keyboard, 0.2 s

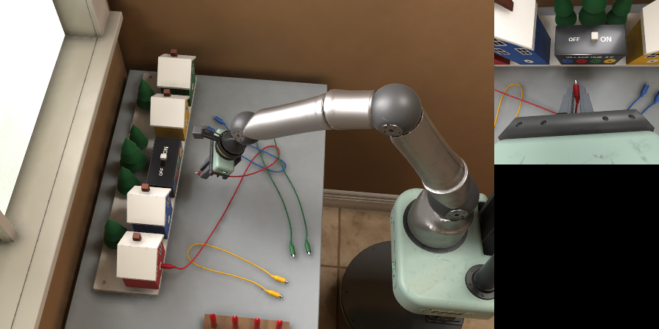R -108 1352 792, -48 88 0, 0 0 100, 11. Camera 1441, 0 86 51, 100 0 0

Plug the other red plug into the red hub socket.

> a11 f14 w8 e4 x11
